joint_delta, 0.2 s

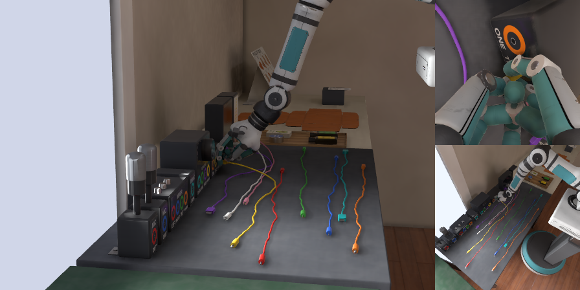R joints -7 63 98 11 -20 66, 714 60 37, 63 0 -78, 25 -95 19, 14, tips 0 14 124, 10 -8 144, 3 12 145, 15 -11 103, 22 8 80. Torso joints 813. Base. Camera 360 1984 519, 19 -96 -21, -98 -19 0

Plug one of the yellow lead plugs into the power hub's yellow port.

R501492496516537483510t500514476i494519492m505481492r497493490l498498514 B500500500
